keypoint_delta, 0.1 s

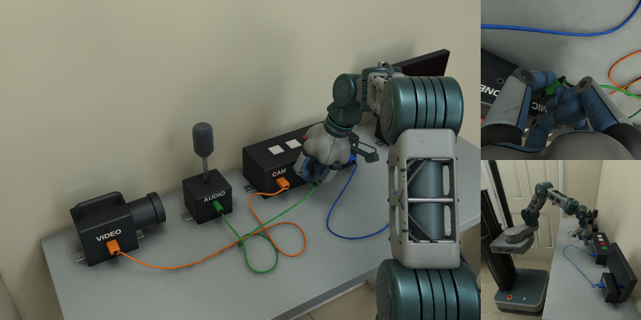R 150 726 882, -27 96 11, -90 -21 -38, 4, tips 0 -23 160, -15 0 129, 0 0 148, 22 0 96. Base. Camera 785, -1 60 80, 100 2 0

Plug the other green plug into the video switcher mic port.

R496501508496499498504501502t500513495i497500498m500490492r501500502 B500500500
